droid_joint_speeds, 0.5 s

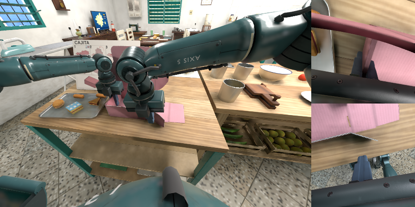R joints 118 0 -101 99 -71 84 -85, 358 57 906, 16 -13 -98, -3 -99 12, 0. L joints 107 48 -111 91 101 -81 39, 505 271 842, 2 0 -100, -2 -100 0, 6. Torso joints 252. Base. Camera 111 9 1190, 76 10 -64, 12 -99 0

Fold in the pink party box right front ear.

[-0.20, 0.21, -0.24, 0.16, -0.34, -0.30, -0.01, 1.00, 0.00, 0.00, 0.00, 0.01, 0.00, 0.00, 0.00, 1.00, 0.001, 0.000, 0.000, 0.000]
